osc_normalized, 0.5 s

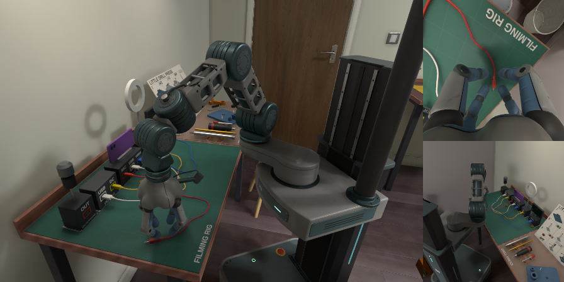R 509 70 850, 1 0 -100, 73 69 1, 36, tips 0 -27 157, 27 0 157, 0 28 157, -27 0 157. Base. Camera 551 588 1361, -29 -84 -46, -95 32 0

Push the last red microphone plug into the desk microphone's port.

[0.011, 0.005, -0.143, 0.000, 0.000, 0.000, 0.55, 0.000, 0.000, 0.000, 0.000, 0.000, 0.000, 0.000, 0.000, 0.000, 0.000, 0.000, 0.000, 0.000, 0.000, 0.000]
